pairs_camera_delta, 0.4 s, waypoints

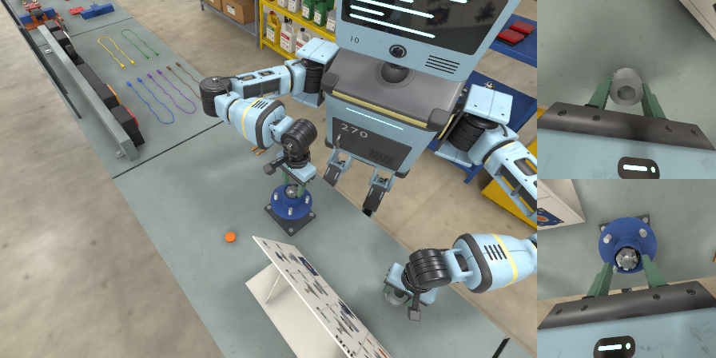R 75 23 888, 0 61 79, -67 -59 45, 52. L 362 324 819, 1 60 80, -84 -43 33, 49. Base. Camera 882, 0 -60 -80

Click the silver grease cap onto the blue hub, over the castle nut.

R: position x=-18 y=-23 z=-43 rotation rx=-0.1 ry=-10.8 rz=-14.4 grip=+3 | L: position x=-47 y=-61 z=-6 rotation rx=+0.0 ry=+0.1 rz=+0.0 grip=-10 | base forward=+0 left=+0 turn_left=+0.0
